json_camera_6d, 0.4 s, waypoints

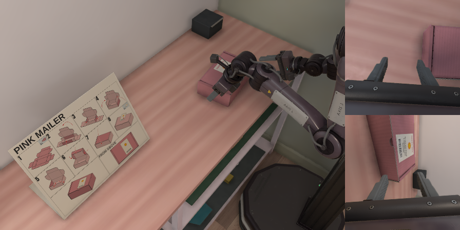R 382 -203 1409, -73 -8 67, -39 -77 -51, 60. L 161 -85 1293, -35 40 85, 56 -64 53, 60. Base. Camera 1076, 0 -64 -77
{"right": {"position": [0.382, -0.203, 1.409], "rotation": [-0.558, 0.637, -0.531, -0.386, -0.766, -0.513], "gripper": 0.060}, "left": {"position": [0.161, -0.085, 1.293], "rotation": [-0.750, -0.661, 0.000, 0.560, -0.636, 0.531], "gripper": 0.060}, "base": [0.000, 0.000, 0.000]}

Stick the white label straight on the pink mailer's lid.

{"right": {"position": [0.383, -0.203, 1.408], "rotation": [-0.558, 0.637, -0.532, -0.386, -0.766, -0.514], "gripper": 0.060}, "left": {"position": [0.164, -0.086, 1.293], "rotation": [-0.750, -0.661, 0.000, 0.560, -0.636, 0.531], "gripper": 0.060}, "base": [0.000, 0.000, 0.000]}
